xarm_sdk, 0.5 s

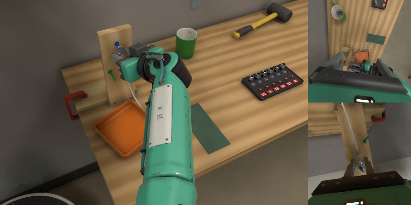R 553 113 217, -18 91 -38, -98 -20 0, 29. L 705 89 375, 0 0 -100, 0 -100 0, 110. Camera 371 -422 681, 30 57 -76, 89 -45 2
right.set_servo_cartesian([553.4, 112.6, 217.4, 179.3, 67.9, -79.3])
right.set_gripper_position(224)
left.set_servo_cartesian([704.8, 88.6, 375.2, -179.9, 0.1, 0.0])
left.set_gripper_position(850)

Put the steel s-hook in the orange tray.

right.set_servo_cartesian([553.0, 114.9, 216.6, 179.4, 67.9, -79.2])
right.set_gripper_position(0)
left.set_servo_cartesian([704.7, 88.3, 375.2, -180.0, 0.1, 0.0])
